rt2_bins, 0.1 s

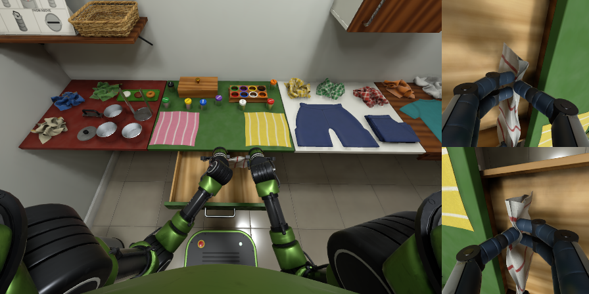R 498 -153 819, 38 0 -93, -93 0 -38, 0, tips 0 -3 141, 12 10 144, -12 11 145. L 499 4 821, 38 0 -93, 93 -1 38, 0, tips 0 6 141, 12 -10 145, -12 -9 144. Base. Head 0 57. Camera 102 0 1565, 54 0 -84, 0 -100 0

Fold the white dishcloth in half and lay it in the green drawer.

0 128 128 128 128 128 128 255 128 128 128 128 128 128 128 128 128 128 128 128 128 128 128 255 128 128 128 128 128 128 128 128 128 128 128 128 128 128
